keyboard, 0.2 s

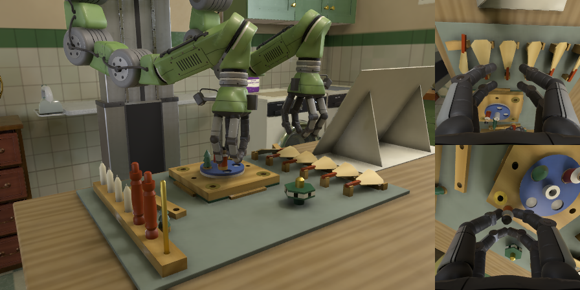R 24 215 715, -6 99 -14, 39 15 91, 13, tips 18 -14 146, 18 15 146, -18 5 142, -18 -6 142. L 218 197 892, -6 100 -4, 54 0 -84, 38, tips 18 27 147, 18 -27 147, -18 -27 147, -18 27 147. Base. Camera 309, 0 25 97, 100 1 0

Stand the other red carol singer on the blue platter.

R> d7 f1 w31 e7 x13 index 0 1 0 middle 0 1 1 ring 0 -1 1
